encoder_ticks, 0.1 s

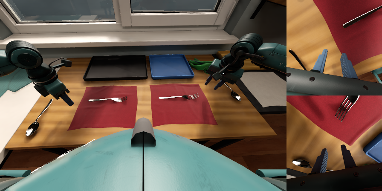R joints 83 66 -85 108 -102 84 -100, 467 -331 62, 17 -5 -98, 61 79 6, 34. L joints 82 75 -84 121 88 -90 7, 371 321 66, -1 0 -100, -63 -78 1, 34. Torso joints 312. Base. Head 0 52. Camera 105 0 433, 62 0 -78, 0 -100 0
2990,2800,1082,3273,887,3005,907,34,2983,2902,1094,3426,3048,1025,2126,34,312,0,0,2048,2048,2634

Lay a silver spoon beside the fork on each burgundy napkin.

2987,2826,1084,3260,884,2984,800,34,2979,2940,1099,3426,3052,1027,2163,34,312,0,0,2048,2048,2634
